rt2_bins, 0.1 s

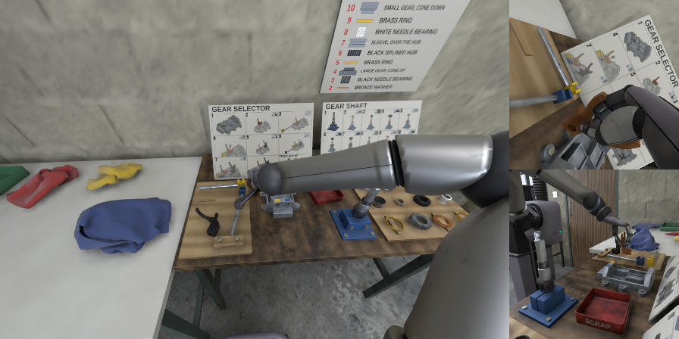R 501 -41 108, 17 -9 -98, 95 29 14, 2, tips 14 35 104, 18 50 104, 3 49 107, -10 59 102. Base. Camera 134 -8 518, 75 -6 -66, -7 -100 0

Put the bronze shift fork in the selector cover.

0 129 120 122 126 126 121 255 128 128 128 128 128 128 128 128 128 128 128 128 128 128 128
